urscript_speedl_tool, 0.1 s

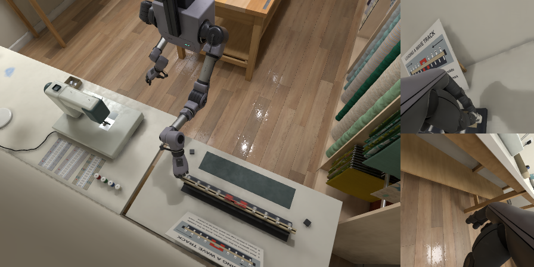R -413 1409 1227, 3 94 33, -94 14 -32, 96, tips 15 -12 123, 26 105 124, 5 106 125, -16 106 122, -40 102 103. L -174 1225 404, 3 99 -13, -10 13 99, 0, tips 14 -39 124, 21 -52 126, 5 -45 63, -12 -42 56, -28 -39 51. Base. Camera 2207, -5 88 47, 100 5 0

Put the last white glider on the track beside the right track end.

speedl(in_tool([0.000, 0.000, 0.000, 0.00, 0.00, 0.00]), a=5) # right
rq_move(0) # right
set_thumb([0.000, 0.000, 0.000]) # right
set_index([0.000, 0.000, 0.000]) # right
set_middle([0.000, 0.000, 0.000]) # right
set_ring([0.000, 0.000, 0.000]) # right
set_little([0.000, 0.000, 0.000]) # right
speedl(in_tool([-0.041, -0.029, 0.009, 0.00, 0.00, 0.00]), a=5) # left
rq_move(255) # left
set_thumb([0.000, 0.000, 0.000]) # left
set_index([0.000, 0.000, 0.000]) # left
set_middle([0.000, 0.000, 0.000]) # left
set_ring([0.000, 0.000, 0.000]) # left
set_little([0.000, 0.000, 0.000]) # left
set_base([0.000, 0.000, 0.00])
